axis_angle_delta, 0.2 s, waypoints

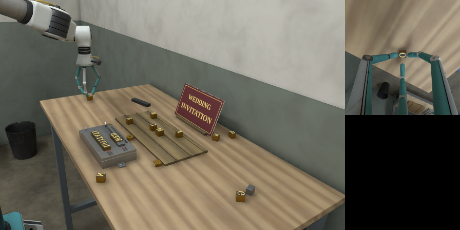R 551 205 34, 0 0 -100, -100 -5 0, 34, tips 0 -23 199, 20 12 200, -20 12 199. Base. Camera 150 -1178 529, 51 76 -40, 84 -54 3

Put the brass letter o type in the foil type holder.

position: 0.0 0.0 -1.1; rotation: 0.03 -0.36 0.93 0.4; gripper: 1.6; thumb: 0.0 1.0 0.0; index: -1.0 -0.6 0.0; middle: 0.9 -0.5 0.0
base: 0.0 0.0 0.0
